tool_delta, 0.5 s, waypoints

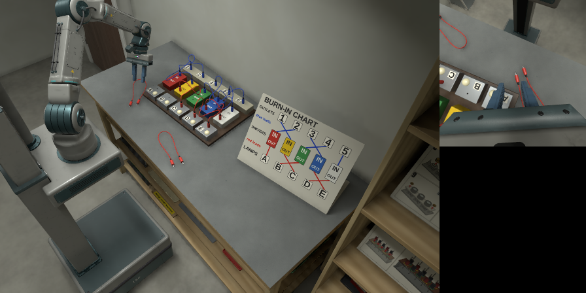R -386 1036 1325, -14 89 -44, -95 1 32, 34. Base. Camera 1164, -1 75 66, 100 1 0

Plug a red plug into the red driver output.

R468519569525545468500 B500500500
